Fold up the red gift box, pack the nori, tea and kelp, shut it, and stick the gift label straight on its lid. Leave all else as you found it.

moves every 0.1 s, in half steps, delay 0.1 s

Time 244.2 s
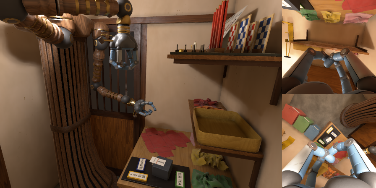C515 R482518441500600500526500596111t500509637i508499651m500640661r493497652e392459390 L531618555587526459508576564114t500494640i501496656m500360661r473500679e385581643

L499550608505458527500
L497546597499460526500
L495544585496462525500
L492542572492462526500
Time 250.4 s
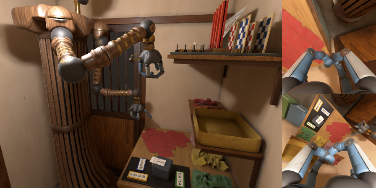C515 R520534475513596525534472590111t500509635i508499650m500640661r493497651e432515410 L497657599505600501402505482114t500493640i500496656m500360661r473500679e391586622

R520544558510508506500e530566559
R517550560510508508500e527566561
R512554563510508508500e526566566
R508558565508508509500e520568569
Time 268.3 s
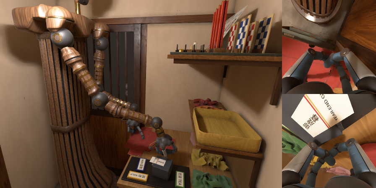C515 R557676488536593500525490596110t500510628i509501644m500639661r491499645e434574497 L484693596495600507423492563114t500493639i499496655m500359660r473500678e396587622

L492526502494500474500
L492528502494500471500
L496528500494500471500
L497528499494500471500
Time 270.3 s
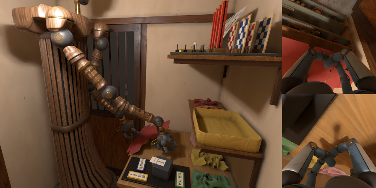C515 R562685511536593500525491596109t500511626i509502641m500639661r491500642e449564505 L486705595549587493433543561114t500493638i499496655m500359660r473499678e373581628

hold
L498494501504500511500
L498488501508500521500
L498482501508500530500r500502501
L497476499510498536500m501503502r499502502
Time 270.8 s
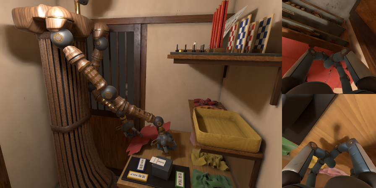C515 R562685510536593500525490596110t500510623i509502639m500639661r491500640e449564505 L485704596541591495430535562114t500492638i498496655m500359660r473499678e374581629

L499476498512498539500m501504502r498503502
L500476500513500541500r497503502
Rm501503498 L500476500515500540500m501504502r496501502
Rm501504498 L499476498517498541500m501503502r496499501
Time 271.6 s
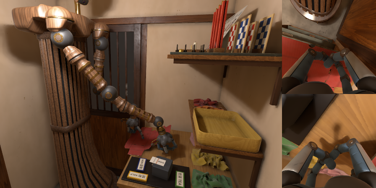C515 R562685510536593500525491596114t500509617i510503634m501643659r491501635e448564505 L484692596493599510423488563114t500493638i498496655m500360660r472500679e395587623

Rm497499500 Lm500499499
Rm497498501 L497500499507500512500m501501501
Rm498497501 Lm501502501
Rm500497501 Lm502504502
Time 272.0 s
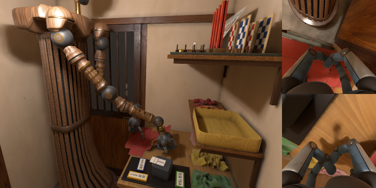C515 R562685510535594500525491596112t500508606i510503624m498639661r490501626e448564505 L485690595485598513424480562115t500493638i498496655m499358659r472499679e402588620

Rm503499500 L497498499500500500500m503505503
Rm505502499 Lm503505503
Rm506504498 L496502500
Rm504504498 Lm501501501
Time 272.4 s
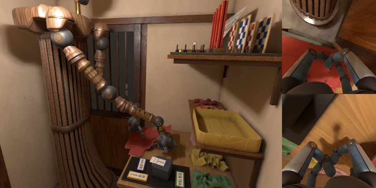C515 R562685510535594500526491596112t500505602i510503621m500637662r490501623e448564505 L485689595487599511424483562112t500493638i498496655m501361661r472499679e400588621

Rm501505497 Lm500499500
Rm497504497 Lm499498499
Rm493501499 L496506500507502508500m498498499
Rm492498501 L494510501511502514500m497498499
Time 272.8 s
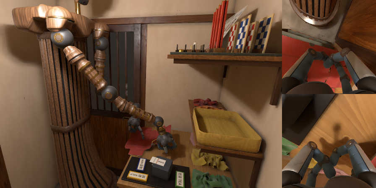C515 R562685510535594500526491596118t500505599i510503619m502642659r489501621e448564505 L485689595487598511424482562113t500492638i498496654m500360660r472499679e401588621

Rm493497501 L495512503511500514500
Rm497497501 L495512503509500511500m500503502
Rm503497502 Lm501504503
Rm508499500 Lm502504503
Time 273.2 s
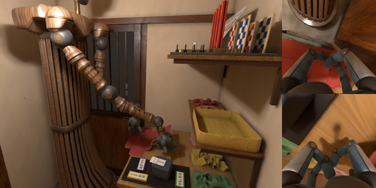C515 R562685510536593500525491596116t500502597i510503617m494638662r489501620e449564505 L485690596485598513425480563117t500493638i498496655m499357659r472499679e403588620

Rm508502499 Lm503505503
Rm508505497 L494510501m503505503r506501500
Rm506504497 Lm503505503r513501494
Rm502504497 Lm502505503
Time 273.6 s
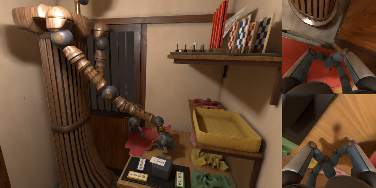C515 R562685510535594500526491596117t500504598i510503618m504640661r489501620e449564505 L485690596485598513424480562115t500493638i498496655m501359660r475500679e402588620

Rm496503498 Lm501505503r512500493
Rm492503498 Lm500505503r512500493
Rm492501499 Lm499505503r512500493
Rm492499501 Lm499505503r511500492
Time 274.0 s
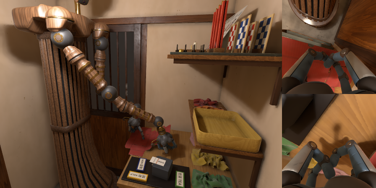C515 R562685510535594500526491596121t500502597i509503617m501642659r489501619e448564505 L485690595485598513424480562114t500493638i498496655m501359660r488500672e402588620

Rm495497501 Lm499505503r511500492
Rm500496502 Lm499505503r511500492
Rm507497502 Lr511500492
Rm508499501 Lm500506504
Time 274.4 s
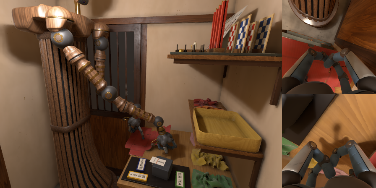C515 R562685510536593500525491596114t500504598i509503618m495637662r489502620e448564505 L485690595485598513424480562113t500493638i498496654m499360660r490500671e402588620

Rm508502499
Rm507504497 Lm501506504
R492492502498498501500m505505496 L487516501508496509500m502506504r511500492
R484482505498498504500m500505496 L478526494503486505500m503506504
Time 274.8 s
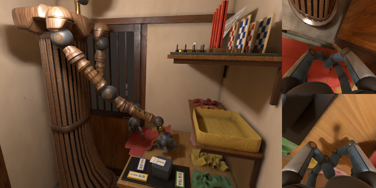C515 R562685510535594500526490596117t500502597i509503617m504638662r489502619e449564505 L485690595485598513424480562113t500492638i498496654m499359660r490500671e402588620

R469468511497496507500m494504497 L471534487500478500500
R455452515494492510500m492503498 L467538484499476498500r511500492
R443442518494490513500m492502499 L468540482499476498500m500506504
R436440517493490516500m493501499 L473540481499476498500m498507505r511500492
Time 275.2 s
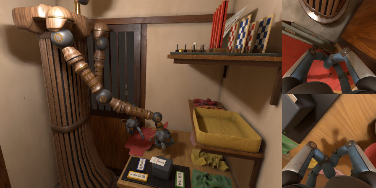C515 R555677513529596498522495597119t500503598i509504617m499642659r489502620e439571506 L482694592494600504414493550113t500492637i498496653m502359660r491500670e395587622

R430444519491490517500m497498501 L476534484501480502500m497507505
R426456521494488517500m503497502 L483526494m495507505r511500492
R424470522497486518500m508497502 Lm494507505
R422482521498486520500m508497502 Lr511500492
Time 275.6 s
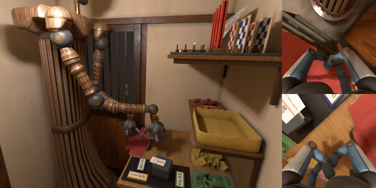C515 R539666516518598496514501599118t500502597i509503616m496640661r489502619e426578506 L479697588501600500409501541114t500490636i497496651m500357658r492500668e390586623

R420496518499486522500m508497501 Lr511499492
R421516512497488523500m507499500
R433538509496490521500m503501499 Lm498508506r511499492
R463560508494494513500m498504498 L493514504506496515500m499508506
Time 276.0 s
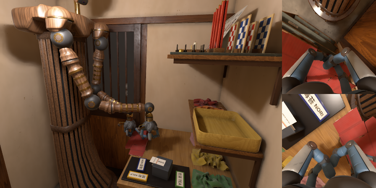C515 R522667520504600496505504600115t500503598i509504617m505637662r489502619e418581506 L479698588501600500409501542114t500490636i497496650m499356658r493500668e390586623

R485568509492496507500m494504498 Lm501508506r511500492
R489556516489498502500m492504498 Lm502508506
R481536523488500500500m493502498 Lm502508506r511500492
R470516532486502499500m498499501
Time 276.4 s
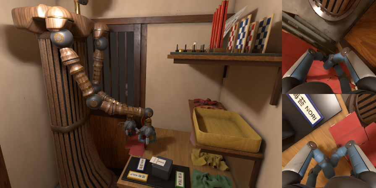C515 R519679522499600491503509600122t500502597i509504616m497643659r489502619e421580507 L479698588501600500409501541116t500492634i497496650m500356658r494500667e390586623

R474502527484500500500m505496502
R499492510488494500500m508496503 Lm499508506
R527490486494488501500m508497502 Lm498509506
R550492459498488501500m508497502 Lm497509506
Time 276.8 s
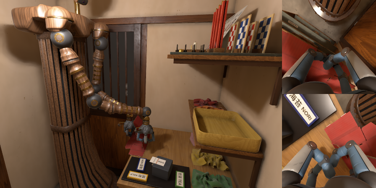C515 R516680526500599483503517598117t500503598i509504617m497640661r488502619e420580510 L479698588501600500409501541116t500492634i497496650m501356658r494500667e390586623

R564498439500490500500m508498501 Lm496509507r511500492
R560510429500490500500m507499500 Lm495509507
R536512427497496499500m504501499
R496504430495514499500m499503498 Lm496509507
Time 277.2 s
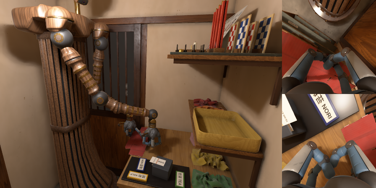C515 R529681512500598483496517598117t500501597i509504616m505638662r488502618e432575508 L479698588501600500409501541117t500492634i497496650m500355657r494500667e390586623

R461498435493530500500m492504498
R450496439493534500500m492504498 Lm497509507
R455496448493532500500m492504498 L495514503m498509507
R469498463493524500500m495501499 Lm500509507
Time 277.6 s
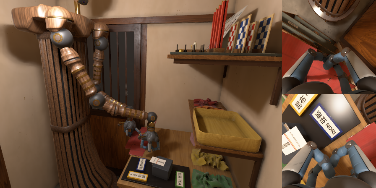C515 R521681498496598479517522596120t500503598i509504617m498642659r488502619e427577504 L479698588501600500409500542117t500492634i497496650m499355657r494500667e390586623

R481500479496514500500m501498501 Lm501509507
R492498491m504498501 Lm502509507
R496500498498502501500m504498501
hold
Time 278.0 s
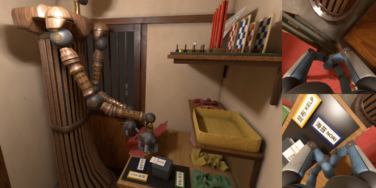C515 R518680494494597477526524594120t500501597i509504616m498641660r488502618e423579503 L479698588501600500409501541117t500492634i497495650m500355657r494500667e390586623

Rm501499500 Lm500510507
R500498500
Lm498510507
R501498502 Lm498510507
Lm497510508
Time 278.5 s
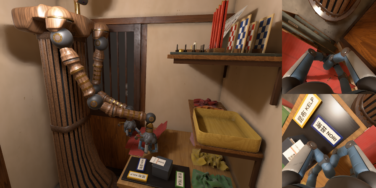C515 R518680494493597477526524593115t500503598i509504617m500638662r488502619e424579503 L479698588501600500409501541116t500492634i497495650m501356658r494501667e390586623

Lm496510508
hold
Lm496510508
Lm497510508
R490502503501508502500 L498512508506504515500m498510508
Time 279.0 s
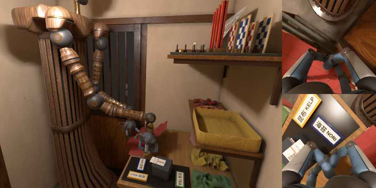C515 R518680494493597477526524593117t500501597i509504616m500638662r488502618e424579503 L479698588501600500409500541116t500491634i497495650m499355657r494500667e390586623

R482506509502518503500 L503510517510510517500m499510508
R471508515505526504500 L509506527515518517500m501510508
R467510519506534506500 L515502533517526518500m503510508r511500492
R465510523506538506500 L519500535520530518500m503510508
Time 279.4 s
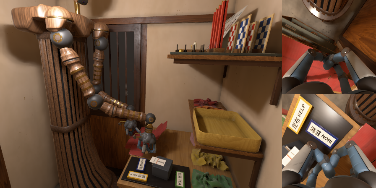C515 R513682497488597481540523589116t500502598i509504616m500638662r488502619e424579503 L481697592499600504414497552118t500492633i497495649m499354657r495500667e391586623

R467508527506536506500 L520498534521532520500m503510508
R465508528506536506500 L523498531521532520500m503510508
R467508531506536506500 L524498528523534519500m502510508
R470506532509538507500 L525498527523534519500m501510508
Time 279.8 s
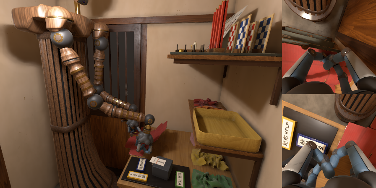C515 R506684502480597488560522577117t500501597i508504615m500638662r488502618e423579504 L486694598498599512427490568117t500491634i497495649m501354657r495500668e396587623

R473506532509536507500 L528498523523534519500m500511508
R469500530506530506500 L528498520525534518500m499511508
R463494524505524504500 L529498518526534517500m498511508
R456486517504514502500m500503498 L527498519528534516500m499511508
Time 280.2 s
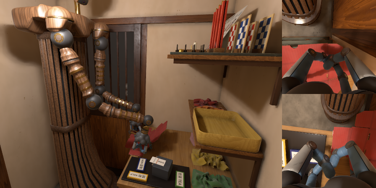C515 R500685510474597498577522560116t500502598i508504616m500638662r488502619e421580505 L493691603499598521447482583116t500492633i497495649m500356658r495500668e401588622

R449478512m501504498 L528500516528534516500m500511508
R452472521500500500500m502504498 L532500514528534516500m502511508
R460472538m503503498 L529500510530534515500m504511508
R473478553m503501499 L530500508530534512500m507511508
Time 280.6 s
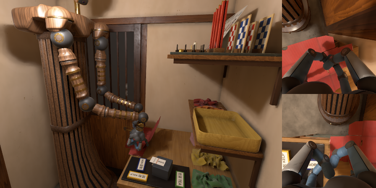C515 R489679515474597501581521555121t500501597i508504615m500642660r488502618e409584504 L503687606502595530473472592114t500491634i497495649m497357658r495500668e407588620

R490484562m503498501 L531502505530534512500m508511508
R507494563m502497501 L530502503532536514500m508511508
R521504559m502497501 L528504500533536513500m508511508
R526512543m500498501 L527504498532538511500
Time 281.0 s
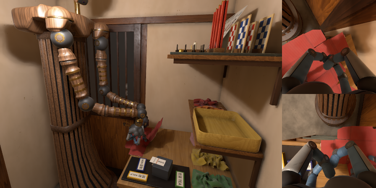C515 R488677528474596501581522555117t500501597i508504616m502638662r488502618e407584506 L512683607507593537496463593115t500492633i496495649m499357659r495500668e413588617

R524514525m499501499 L525506495533538508500m508511508
R499500494m497504498 L518508494532534507500
R467482459m496504498 L510510497531526505500
R451486434500502500500m496504498 L498514501528516504500m504510507
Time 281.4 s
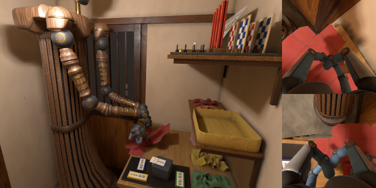C515 R491678530473596501581522555118t500501597i508504615m500639661r488502618e412583509 L520681605513590541518457589113t500491634i496495649m502358659r495500668e418588615

R449498426499506498500m498503498 L490516503m502510507
R430506449497512495500m501501499 Lm500509506
R405506485494520494500m503499500 Lm499509506
R391508512493520492500 Lm498509506
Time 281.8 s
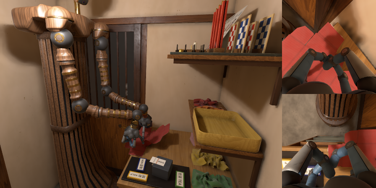C515 R477678518476597502585520549121t500501597i508504615m498642660r488503618e396587503 L520681604513590542522456587110t500489634i496496649m501359660r495500667e419588614

R391512523496518489500m501499500 Lm498509506
R401524541498512485500e389496470
R413536557500504481500 Lm501509506
R421542566502498480500 Lm504509506
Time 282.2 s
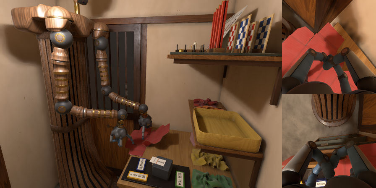C515 R455682525486599501591512539118t500501597i508504615m500638662r488503617e370588498 L520681604512590542523456587110t500489634i496496649m497359660r495500667e419588614

R423542569502496480500 Lm507509506
R425546570503496477500 Lm508509506
R430550570505496476500 Lm508509506
R454564560506494478500
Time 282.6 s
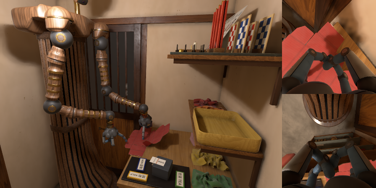C515 R439692540502600502591497541117t500501597i508505615m500638662r488503618e354585493 L520681604512590542523457587110t500489634i496496649m501360660r495500667e420588613

R485580546508492479500
R508588537511492479500 Lm505510506
R516586535510492482500 Lm503510506
R535558519508494486500 Lm502510507
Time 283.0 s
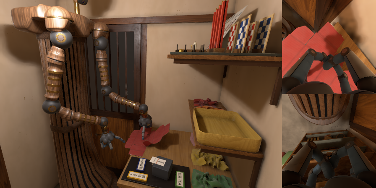C515 R437709550517598508587481545118t500500597i508505615m500638662r488503617e353585493 L520681604513590542522456587110t500489634i496496649m501360660r495500667e420588613

R555520502505496492500 Lm500509506
R549476492 Lm500509506
R529442490500498500500 Lm499509506
R523422484496494505500m499504498
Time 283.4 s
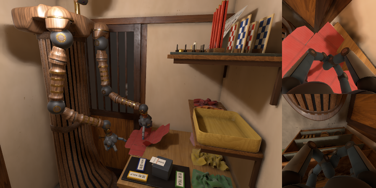C515 R446712551521597511585476547116t500502598i508505615m501637662r488503618e359586495 L520681604512590541523457587110t500489634i496496649m500360660r495500667e420588613

R530414475493492511500m497505497
R541414471490490518500m495506496 Lm503510507
R550420470485490525500m493508494 Lm505510507
R561428473481490527500m492508494 Lm507510507
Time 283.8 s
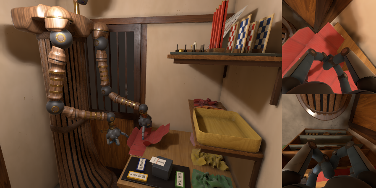C515 R450695546512599507583486554116t500500597i508505614m502636664r488503617e358586494 L520681604513590542523456587110t500489634i496496649m498360660r495500667e420588613

R565440476480490528500 Lm508510507
R566456477480492528500 Lm508511507
R565470480481494523500m498506496 Lm507511507
R554482484485496518500m500505496 Lm505511507
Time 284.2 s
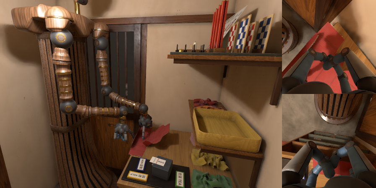C515 R464682540490599492576513563118t500501597i508505615m498638663r488503617e377588501 L520681604513590542522457587110t500489634i496496649m501359660r495500667e420588613

R534490491488498512500m502503497 Lm503511507
R486490504493508504500m502501498 Lm501511507
R436486517499520498500m502499500 Lm500511507
R407502520506528499500 Lm499511507
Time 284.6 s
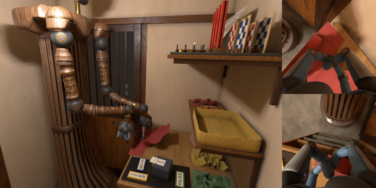C515 R465679539483598486576522562120t500500597i508505614m501639661r488503617e387588505 L520681604512590541523457587110t500489634i496496649m501360660r495500667e419588613

R406526514508530502500m499500500 Lm498511507
R428534508509526504500m498502499
R455528503508518502500 Lm501511507
R479516501 Lm504510507
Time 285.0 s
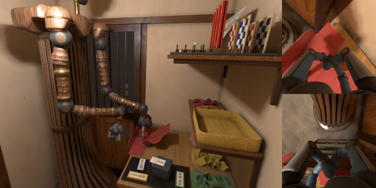C515 R448684542481598496586519547119t500500597i508505614m500639661r488503617e373588500 L520681604513590542523456587109t500489634i496496649m498360661r495500667e419588613

R491506501501502502500 Lm506510507
Lm508509507
Lm508510507
hold
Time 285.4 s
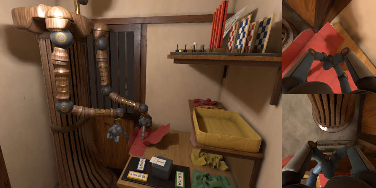C515 R446686543481598497587519546121t500500597i508505614m500640661r488503616e371588499 L520681604512590542523457587110t500489634i496496649m500359660r495500667e420588613

hold
Lm504510507
R497500499 Lm503510507
Lm501510506
Lm500509506
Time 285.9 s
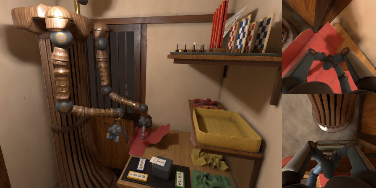C515 R446686543480598497587519546121t500499597i508505613m500640661r488503616e371588499 L520681604513590542522456587111t500489634i496496649m501359660r495500667e420588613

Lm499510506
Lm499509506
R498500497502502499500 L488520512522500498500m500509506
R495500487503506501500 L482526517515494498500m502509506
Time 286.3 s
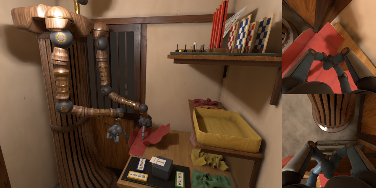C515 R446685542481598497587519546121t500500597i508505614m500640661r488503616e371588499 L520681604512590541523457587110t500489634i496496649m499360660r495500667e419588613

R491498473505510501500 L476534522509488499500m503509506
R486496457507512503500 L470538525504482500500m505509506
R488496449507510503500e474496483 L466542525501478502500m506509506
R499496447 L463542524499476503500
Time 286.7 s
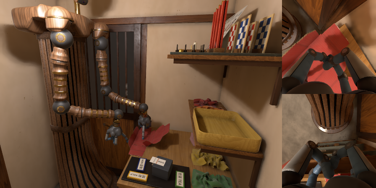C515 R444685535479598503590518540121t500499597i508505613m500640661r488503616e366587497 L517685606507594533513467593110t500489634i496496649m500359660r495500667e418588615

R515494451502496499500 L464540521500478504500m504510507
R538488459499486498500 L468538517502482503500m503510507
R558482468498480497500 L473532514507488503500m502510507
R569482482498474497500 Lm500510507
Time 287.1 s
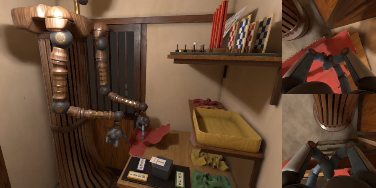C515 R449683525480598503588517545120t500499597i508505613m500639661r487503616e366587496 L511690608500598520498480598111t500489634i496496649m502358659r495500667e416588617

R574484495497468495500 Lm499511507
R567488511497464495500 L488516507m498511508
R555494523499464494500 Lm497511508
R540502532499466494500
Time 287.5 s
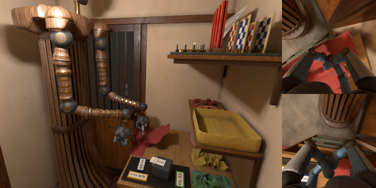C515 R464680525482598497574515565119t500499597i508505613m500637663r487503616e378588499 L511690608500598519498481598111t500489634i496496649m500358659r495500667e415588617

R524508532499468494500m501504497
R509512527499472494500 Lm501511508
Rm502503498 Lm503511508
R494494490500510500500 Lm505511508
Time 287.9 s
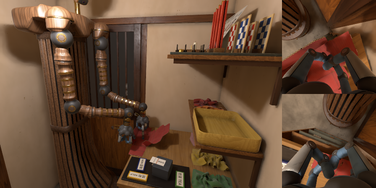C515 R469682531487599493559514580121t500499597i508505613m500640661r487503616e383588502 L511690608500598519498481598112t500489634i496496649m498357659r495500667e414588617

R485486471502528503500m502500500 Lm507511508
R469490460500534504500m501498501 Lm507511508r511500491
R455496464500536504500m500497502
R449502481500538500500m499499500 Lm504511508
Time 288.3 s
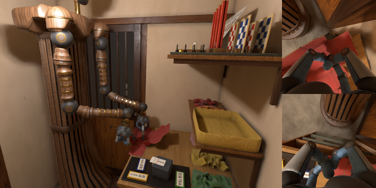C515 R465680525484599496574515566122t500499596i507505613m502640661r487503615e380588500 L511690608500598519497481598114t500491633i496495648m502357658r496500667e414588617

R451508499500538496500 Lm502511508
R455510515499536494500m499501499 L487516505518502503500m500511508
R460510524497536495500 Lm498511508
R466510525496536493500 Lm498511508
